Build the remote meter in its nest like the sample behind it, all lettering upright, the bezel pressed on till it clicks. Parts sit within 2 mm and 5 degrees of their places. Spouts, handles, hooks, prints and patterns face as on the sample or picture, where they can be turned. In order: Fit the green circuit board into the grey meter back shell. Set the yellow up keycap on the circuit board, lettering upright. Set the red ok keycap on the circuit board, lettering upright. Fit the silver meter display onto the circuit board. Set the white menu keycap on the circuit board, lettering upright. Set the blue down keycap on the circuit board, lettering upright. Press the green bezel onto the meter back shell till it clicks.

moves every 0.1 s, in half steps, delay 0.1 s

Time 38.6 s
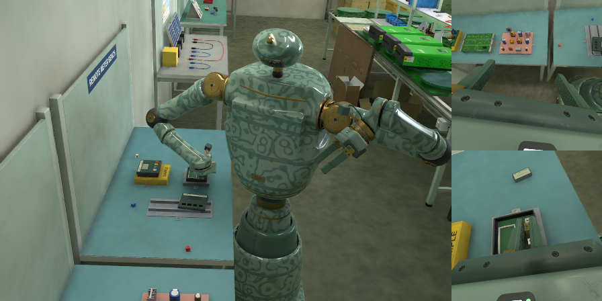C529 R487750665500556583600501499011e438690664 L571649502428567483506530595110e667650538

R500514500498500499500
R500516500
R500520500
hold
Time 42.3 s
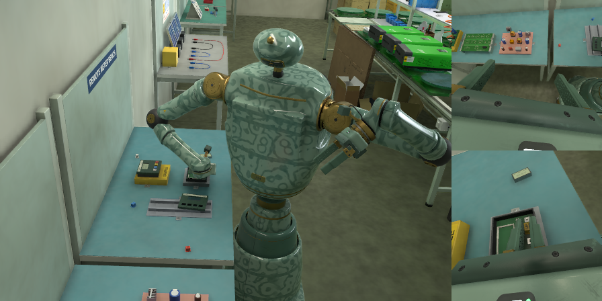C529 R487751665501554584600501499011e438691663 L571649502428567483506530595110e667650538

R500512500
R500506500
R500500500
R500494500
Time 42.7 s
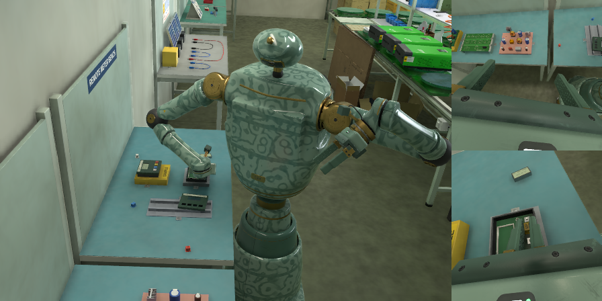C529 R487751665501556583600500499011e438690664 L571649502428567483506530595110e667650538

hold
R502496501
hold
hold
R500500500500500500510
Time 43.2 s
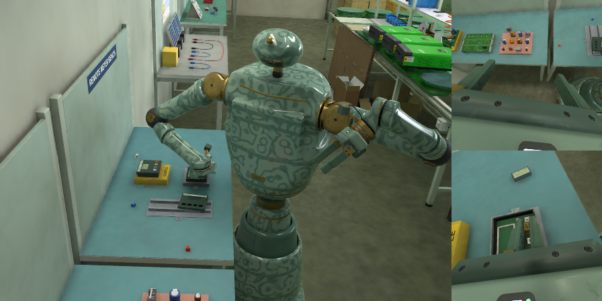C529 R487750666501557582600500499011e438690664 L571649502428567483506530595110e667650538

R500500500500500500508
hold
hold
hold
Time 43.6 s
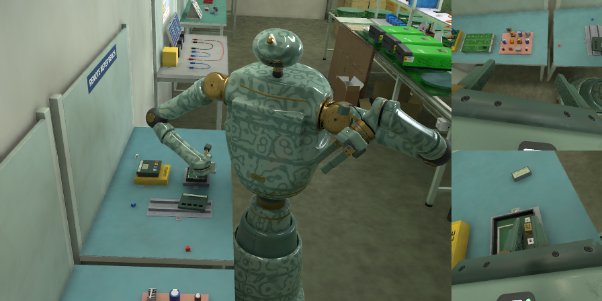C529 R487750665501557582600500499019e438690664 L571649502428567483506530595110e667650538

hold
R500490500
R500480500
R500474497502498501500e494494498
R499476489500494500500
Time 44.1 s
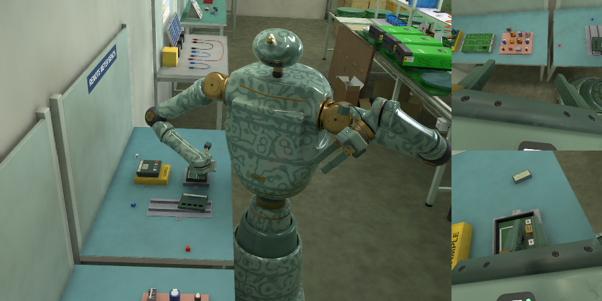C529 R487747665500556583600501499019e437689664 L571649502428567483506530595110e667650538

R498486468500486500500
R497496443500476500500e494514408
R496500425500468500500e497508369
R495500417500464500506e505498353
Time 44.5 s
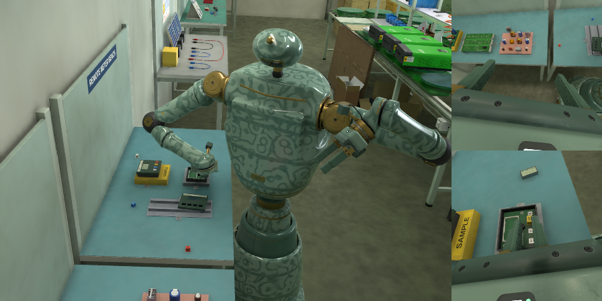C529 R487745654487557581599500516019e436691645 L571649502428567483506530595110e667650538

R493500413499464502500e516488356
R493500413497464500503e525480366
R495500414498464499500e533472375
R496500415500464500500e541472392
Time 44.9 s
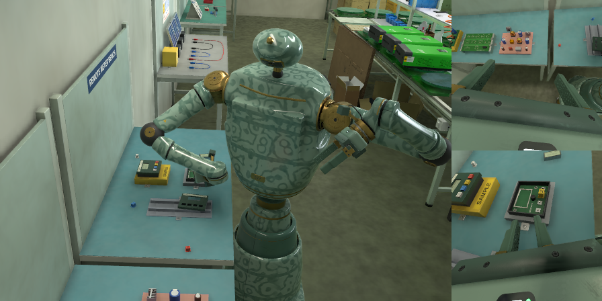C529 R485745635465557574590501543027e441687615 L571649502428567483506530595110e667650538

R495500414498464499500e546470404
R495500414498462499500e546470417
R495500414498462499500e547470425
R495500414498464499500e547472435
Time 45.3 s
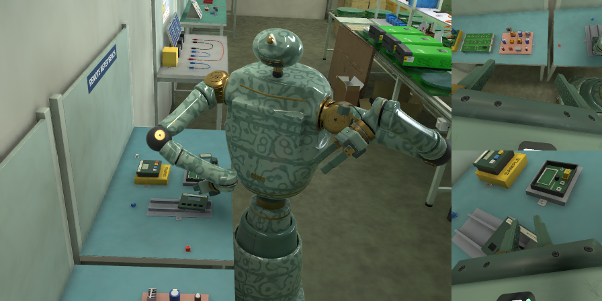C529 R484745615446558561575500567027e452680596 L571649502428567483506530595110e667650538

R496500415498464499500e547472445
R495500414498462499500e545476454
R495500414498462499500e539482464
R495502414498464499500e535482469
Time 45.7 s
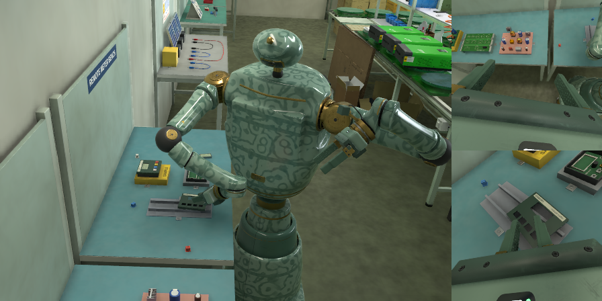C529 R483745596431558543553500585027e461675585 L571649502428567483506530595110e667650538

R495502414498464499500
R496500415498462499500
R496500415498462499500e520496488
R494500415498464499500e516494490
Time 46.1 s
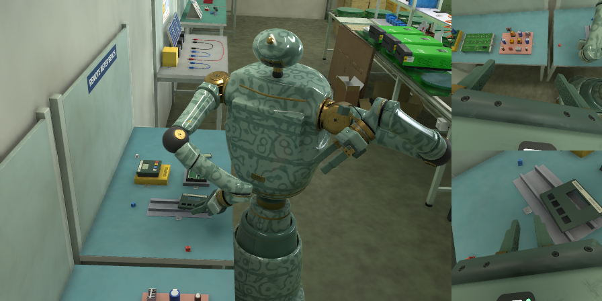C529 R482745577422559522528500596027e467673581 L571649502428567483506530595110e667650538

R495500414498462499500e508502496
R496502415498462499500e501514506
R495502417500464497500e497518510
R494502415500464497500e492520514
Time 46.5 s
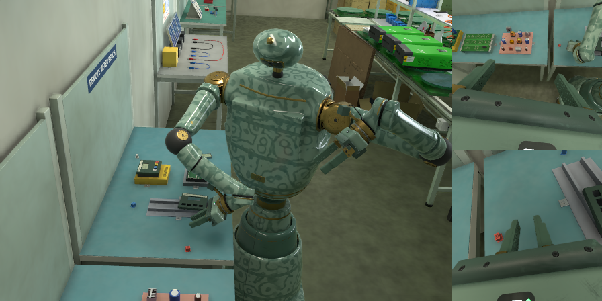C529 R480746557420560500500500600027e469674581 L571649502428567483506530595110e667650538

R494502421498464499500
R497502431498468499500
R498504455498480499500
R498508478498490499500
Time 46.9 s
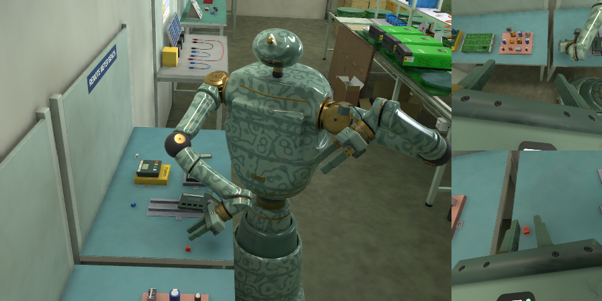C529 R479746543422560483479499598027e468679584 L571649502428567483506530595110e667650538

R499514494498494499500
R500516500
R499510502498500499500
hold
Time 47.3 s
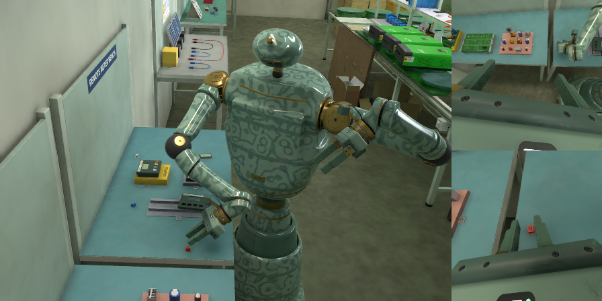C529 R479749542423560481476500597027e468681585 L571649502428567483506530595110e667650538

hold
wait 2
R499504502
R497512500
R494524501
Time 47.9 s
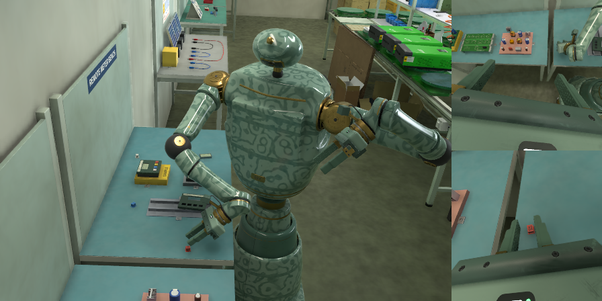C529 R479750542423561481476500597027e468682585 L571649502428567483506530595110e667650538

R494530501
R494524501
R497516500
hold
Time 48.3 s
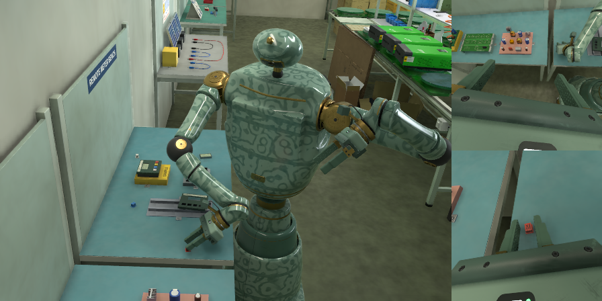C529 R478755542423560481477500597027e469685586 L571649502428567483506530595110e667650538

R500502500
R500500500500500500482
hold
hold
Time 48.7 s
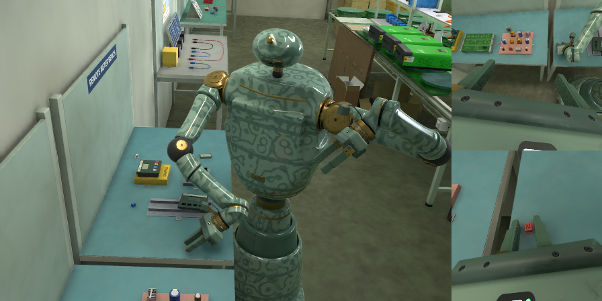C529 R478756541423560481476500597011e469685586 L571649502428567483506530595110e667650538

R499498502500500500497
R499498502500500500497
R500500500500500500497
R500500500500500500497
R502500501500500500497
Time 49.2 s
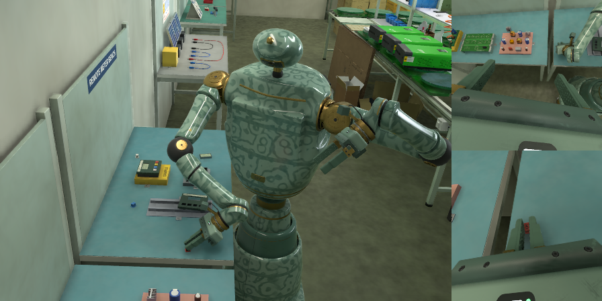C529 R478756542423560481476500597011e469685586 L571649502428567483506530595110e667650538

R502498501500500500497
R500498500500500500497
R500500500500500500497
R499500502500500500497
R499496502500500500497
R500490500500500500504
R500480500
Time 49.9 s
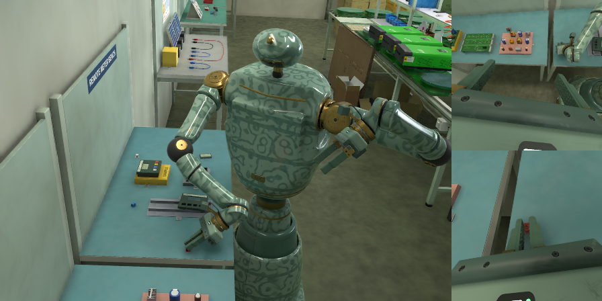C529 R478755542423561481476500597011e469685586 L571649502428567483506530595110e667650538

R499474502
R499478502500502500500
R497484503499504502500
R492490507499510502500
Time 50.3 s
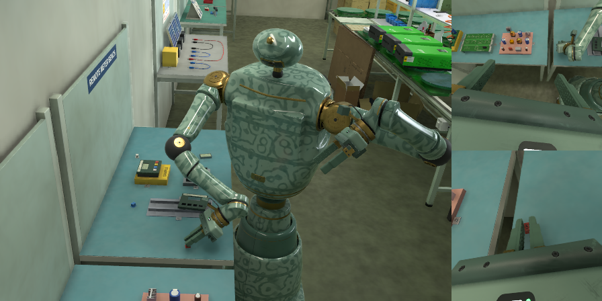C529 R478751542423561482477500597011e467682586 L571649502428567483506530595110e667650538

R487494510500516500500
R482496513500520500500
R482496516500524500500
R482494519500526500500
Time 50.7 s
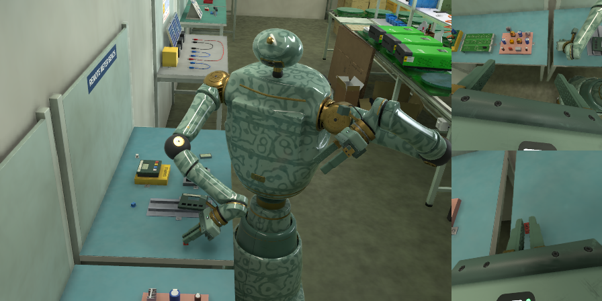C529 R474750544421560491490501599011e467682586 L571649502428567483506530595110e667650538

R482494519500526500500
R484496520500526500500
R484496523500524500500
R484494526500524500500
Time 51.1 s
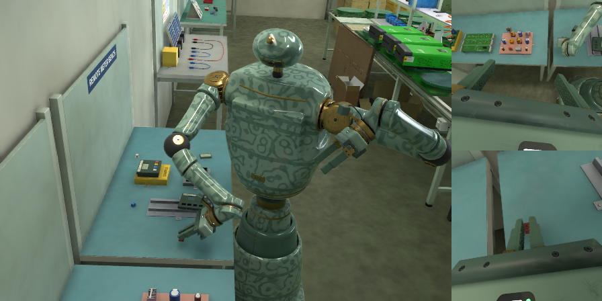C529 R471749548421560507509501600011e466680585 L571649502428567483506530595110e667650538

R486494527500526500500
R489494530500526500500
R489494532500526500500
R491494537501526498500
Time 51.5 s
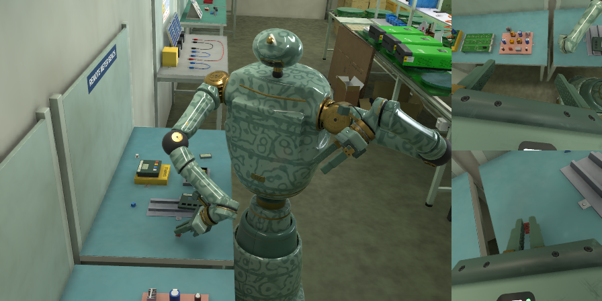C529 R468748555423561522528501596011e464676584 L571649502428567483506530595110e667650538

R493496541501526498500
R493494543502526501500
R495494547502524501500
R498494550500524500500
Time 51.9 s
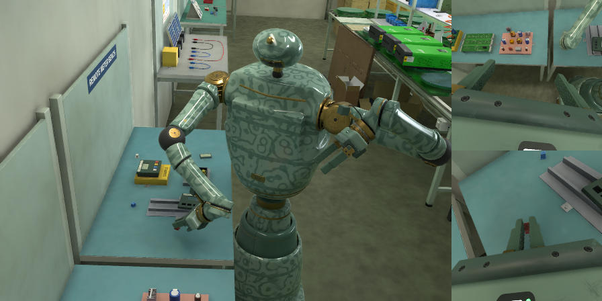C529 R466747564429560537546501589011e461672584 L571649502428567483506530595110e667650538

R500496554500526500500
R502494558500526500500e474490513
R504494562500526500500
R506494566500526500500
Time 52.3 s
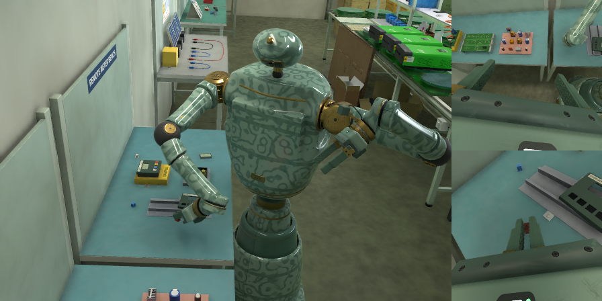C529 R467746576438561549562501578011e456669587 L571649502428567483506530595110e667650538

R508494570503526500500
R511496573503526500500
R513496577500526500500e467496528
R513494582500526500500e464500535
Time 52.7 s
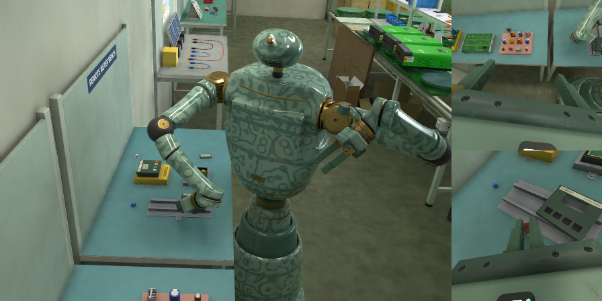C529 R469745591448561560576501565011e449667592 L571649502428567483506530595110e667650538

R514494585500526500500
R517496588500526500500
R520496590501526498500
R522494594501526498500e466510549
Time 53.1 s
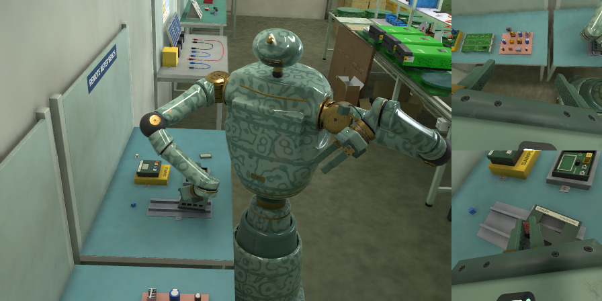C529 R472744610461561569587501549011e441667600 L571649502428567483506530595110e667650538

R522494597502526501500e465514556
R524496601500526500500
R525496602500524500500
R527494604501524498500e470516573
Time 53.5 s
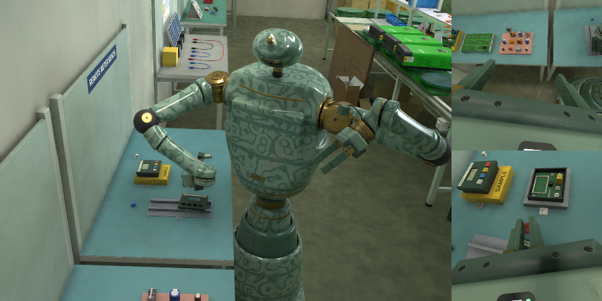C529 R477743632475561575595501531011e434670613 L571649502428567483506530595110e667650538

R527494604501526498500e470526599
R527496607500526500500e475532618
R527496607500524500500e482524621
R525496594500522500500e492512609
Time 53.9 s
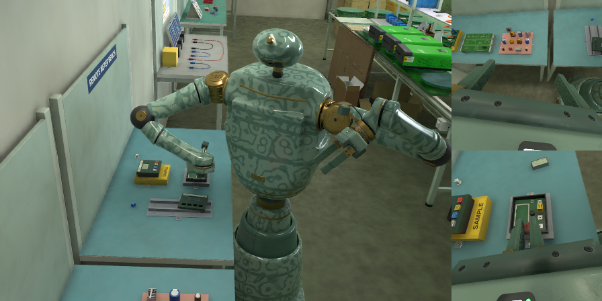C529 R483742656490561579599501512011e428676638 L571649502428567483506530595110e667650538

R521498576500518500500e499506597
R514506550500512500500e503506567
R507516526500506500500
R504522511
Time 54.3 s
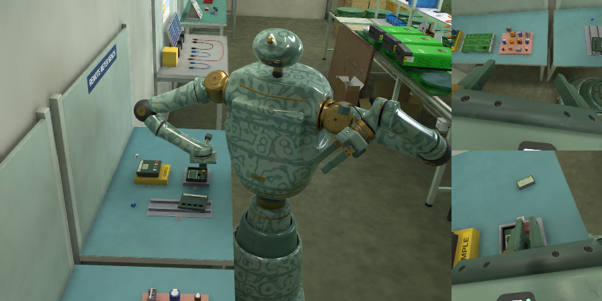C529 R487743670499561579600501500011e429677652 L571649502428567483506530595110e667650538

R500524503
R500518500
R500510500
hold
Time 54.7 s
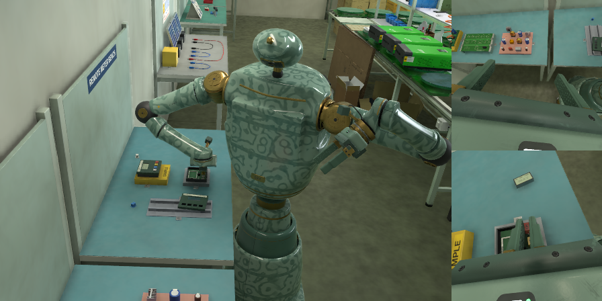C529 R487747671500561579600501500011e430679652 L571649502428567483506530595110e667650538

hold
hold
R500502500500502500500
R501506498
R500508500500502500500
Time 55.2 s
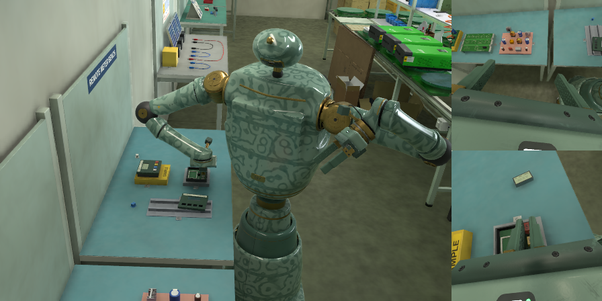C529 R487748671500561579600501499011e430679652 L571649502428567483506530595110e667650538

R500510500
R500512500
R500512500
R500512500
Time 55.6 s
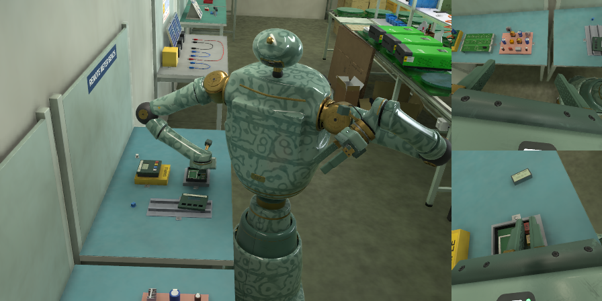C529 R488750671501561579600501498011e430680652 L571649502428567483506530595110e667650538

R500514500
R500516500
R500518500
hold
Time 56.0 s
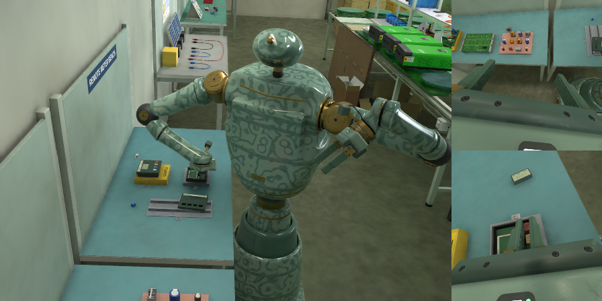C529 R488751671501559581600501499011e430681651 L571649502428567483506530595110e667650538

hold
R500514500
R500508500
R500504500
R500502500
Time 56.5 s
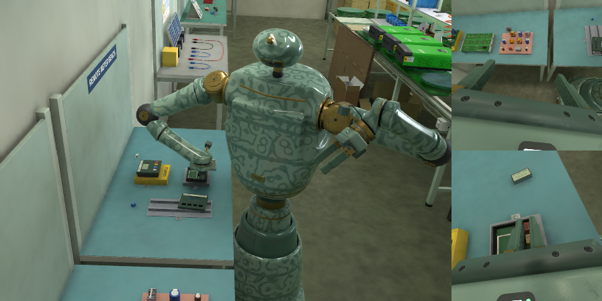C529 R488751671501560580600501499011e430681651 L571649502428567483506530595110e667650538

R500500500
hold
hold
R500500500499500502510
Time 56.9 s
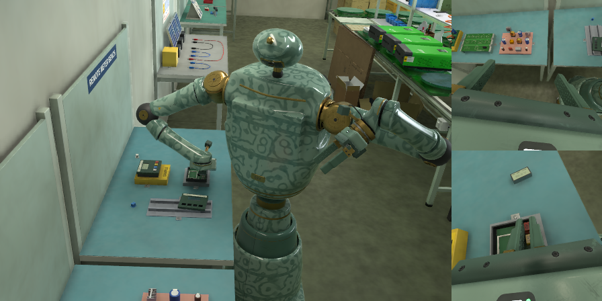C529 R488751671501561579600501498011e430681652 L571649502428567483506530595110e667650538

R500500500499500502508
hold
hold
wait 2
R500490500
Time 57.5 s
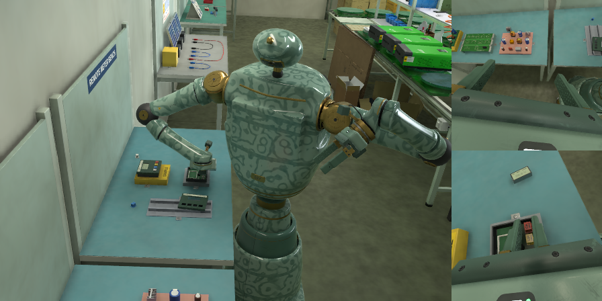C529 R488751671500561579600501498019e430681652 L571649502428567483506530595110e667650538

R500478500
R500458500
R500442500
R499452502
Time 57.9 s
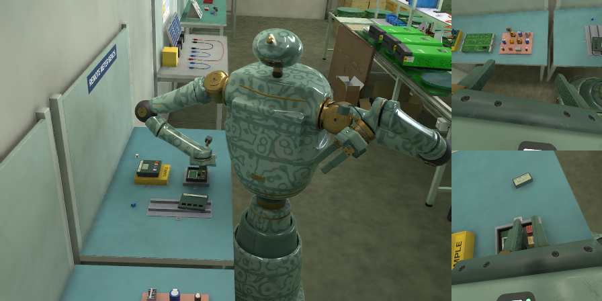C529 R488742670501562579600501498019e428676653 L571649502428567483506530595110e667650538

R499470502
hold
R500496500
hold
